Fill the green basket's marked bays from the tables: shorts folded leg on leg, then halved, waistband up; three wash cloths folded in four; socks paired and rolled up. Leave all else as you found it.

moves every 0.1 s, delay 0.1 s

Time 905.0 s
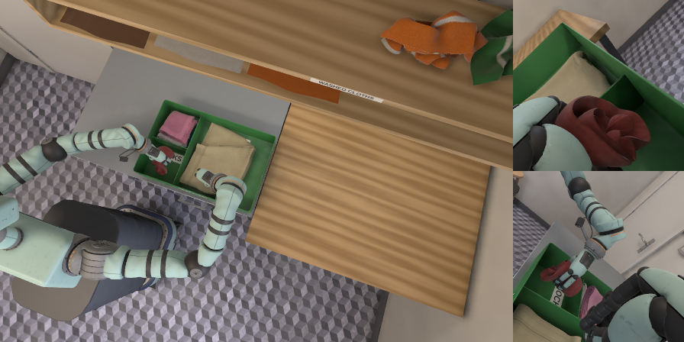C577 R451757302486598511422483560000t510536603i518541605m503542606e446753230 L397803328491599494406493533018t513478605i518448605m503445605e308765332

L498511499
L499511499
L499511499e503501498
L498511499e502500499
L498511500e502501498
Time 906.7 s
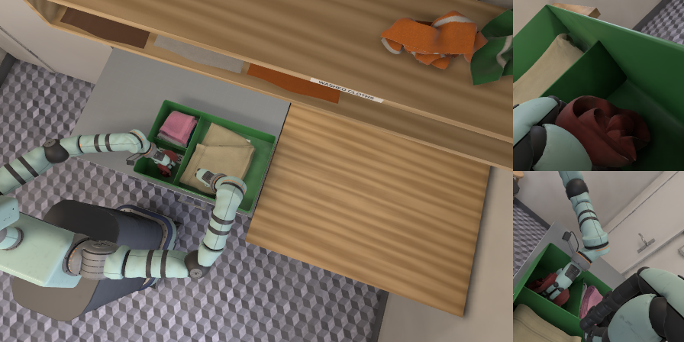C577 R451757302486598510422483560000t510536603i518541605m503542606e446753230 L397818328491599494406494533018t513478605i518448605m503445605e308768331

Lt500530497i500467497m500468498
Lt500524496i500475495
Lm500488497
hold
Lt500502499
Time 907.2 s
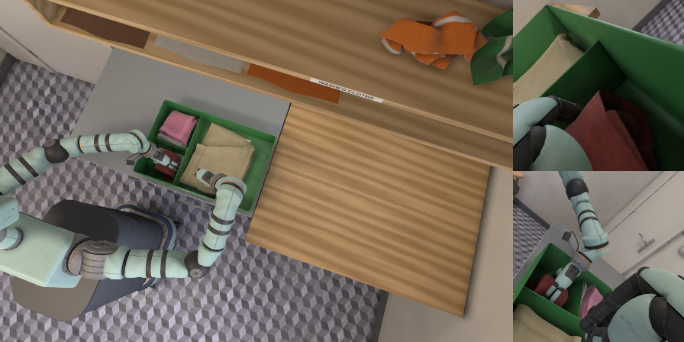C577 R451757302486598510422483560000t510536603i518541605m503542606e446753230 L397818328491599494406494533081t513510603i518411604m503411605e308768331

hold
hold
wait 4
L499497499
L499495499
L499493499
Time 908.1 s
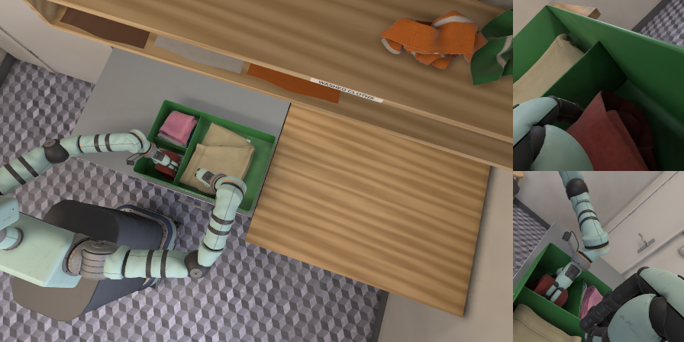C577 R451757302486598510422483560000t510536603i518541605m503542606e446753230 L397817328491599494406494533081t513513602i518408603m503408604e308768331

L499492499
L499490499
L498488499
L498487499
L499485499
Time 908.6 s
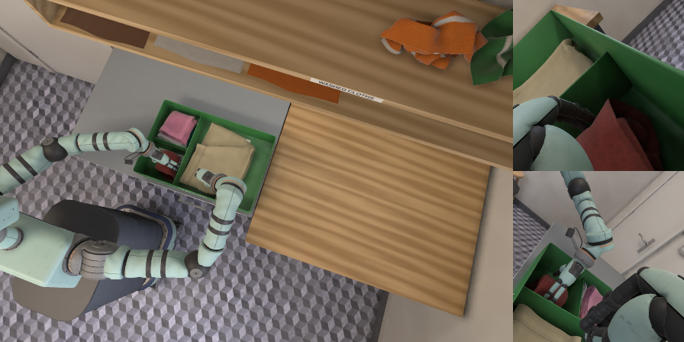C577 R451757302486598510422483560000t510536603i518541605m503542606e446753230 L397813328491599494406494533081t513513602i518408603m503408604e308766332

L499484499
L498483499
L498481500
L498478500
L498476499
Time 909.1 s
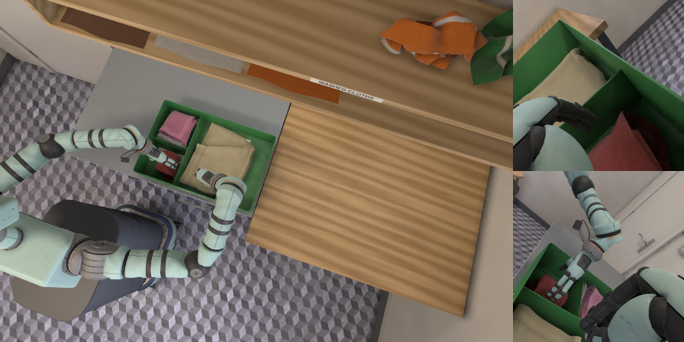C577 R451757302486598510422483560000t510536603i518541605m503542606e446753230 L397804328491599494406494533081t513513602i518408603m503408604e307762334

L498475499
L499473499
L498473499
L498474499
L498476499
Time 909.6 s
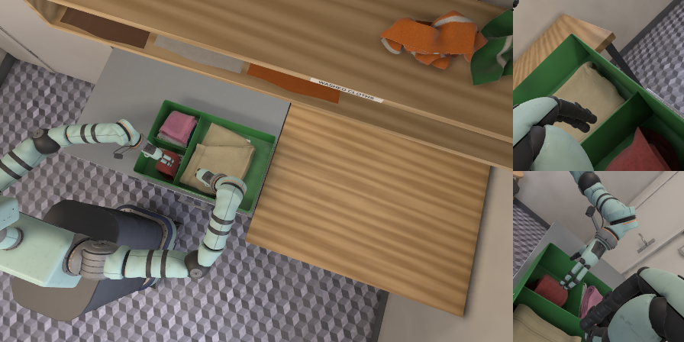C577 R451757302486598510422483560000t510536603i518541605m503542606e446753230 L397790328491599494406494533081t513513602i518408603m503408604e307755336

L498484500
hold
hold
hold
hold
R498498493500502500500 L488491503501498499500t500503498i500497498m500497498
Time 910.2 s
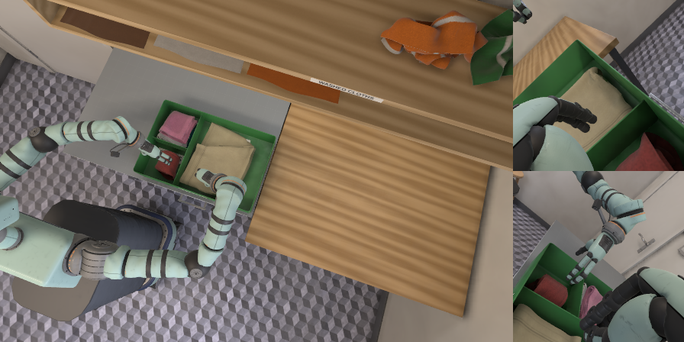C577 R451757302486598510422483560000t510536603i518541605m503542606e446753230 L397785328491599494406494533081t513513602i518408603m503408604e308751337

R498498487500505500500t499490503i501510503m499510502 L477483506502496497500t500508496i500492495m500491495
R497498484500506499500t497468503i501530503m498531503 L472479507503495496500t502513492i500487491m500487491
R497498483500507499500t500457500i501544499m500541500 L470479508503494497500t499514489i500485489m500486489
R499499482500507500500t502463497i499534497m502531498 L468482509502493497500t499509492m500490492
R500500482500508500500t503479496i499523495m502517497 L467485509502493497500t500504496
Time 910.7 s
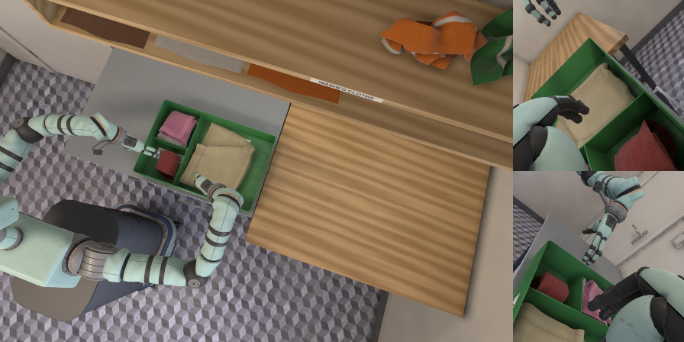C577 R450757295488599512429483568059t508503606i519573608m502576608e445755222 L385777332497600498403498524081t513528592i518393592m503393594e295750345

R500499481500509500500t502491498m501509498 L466489509502492497500t500502498
R499499480499510500500t502497499 L464492509501491498500
R499500480499511500500 L462494509500490498500
R500500480500511500500 L461495509499490498500
R500501479500511500500m500501500 L460495509499489499500
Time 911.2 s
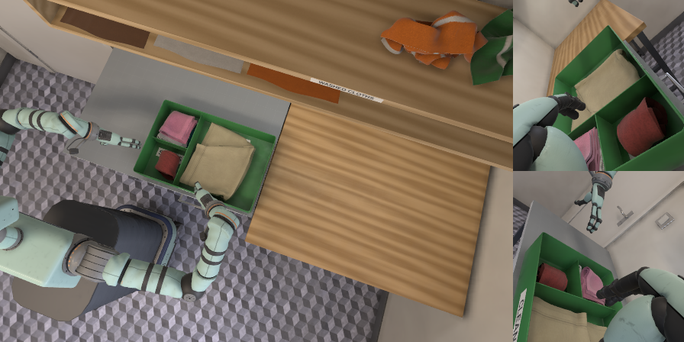C577 R451758284491599514443483581080t512488603i518586605m503589606e441760211 L366773338503600501400503507081t512531589i518390590m503390591e274748352

R500502479500511500500t500501501 L460495508500489499500
R500502479500511500500t501501501e490513486 L460495507500490499500
R500502479499511500500e490512487 L460496507500490499500
R501502480499511500500 L460497507500489499500
R501502481500511500500 L461497506500490499500
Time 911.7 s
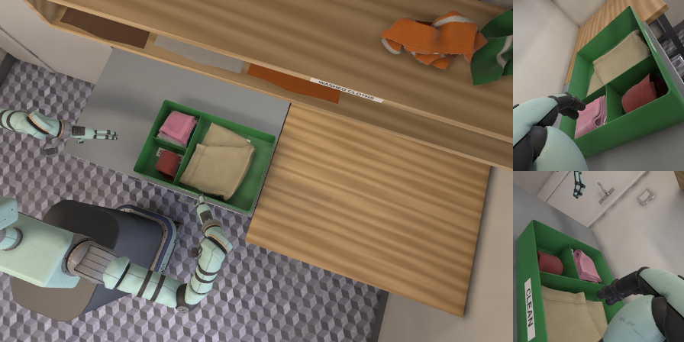C577 R452760273494598516462483591080t513489603i518586605m503590606e435768201 L344771343506600502401506487081t512531589i518390590m503390591e250747353

R501502481500510500500 L462498505499491499500
R501503481500510500500 L463498505499491499500
R501503482500509500500 L465498505500491499500
R501502485499508500500 L469498504500493499500
R500501491 L481499502500496500500
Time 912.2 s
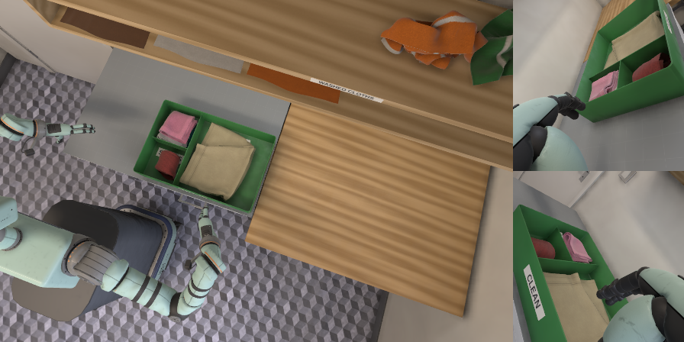C577 R453762263497598518481482597080t513489603i518586605m503590606e429773193 L324770346509600503405509469081t512531589i518390590m503390591e228744346

R499499497500501500500
hold
R500499500
hold
hold
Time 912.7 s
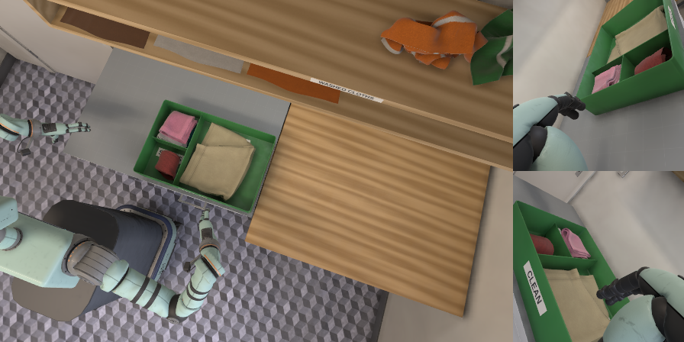C577 R453763261497598517483483597080t513489603i518586605m503590606e427773192 L322770346508600503406509467081t512531589i518390590m503390591e223742343

R497498499
hold
hold
hold
hold
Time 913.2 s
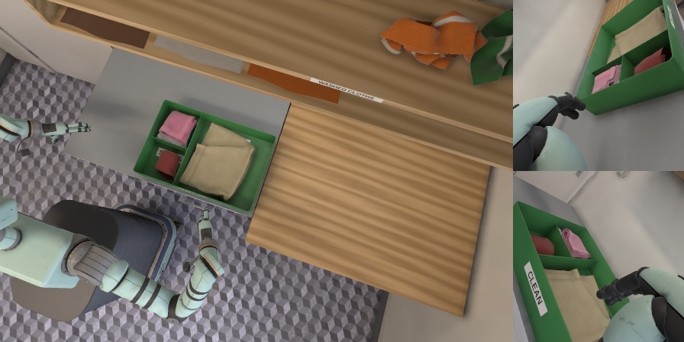C577 R453763261497598517483483597080t513489603i518586605m503590606e427773192 L321770346508600503406509467081t512531589i518390590m503390591e223742344

hold
hold
hold
hold
hold
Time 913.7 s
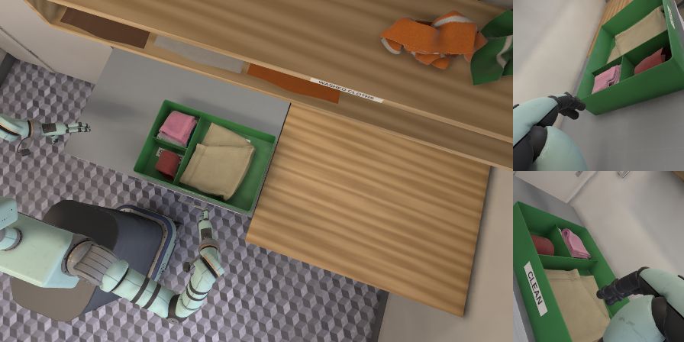C577 R453763261497598517483482597080t513489603i518586605m503590606e427773192 L321770346508600503406509467081t512531589i518390590m503390591e223742344

hold
hold
hold
hold
hold
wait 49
done
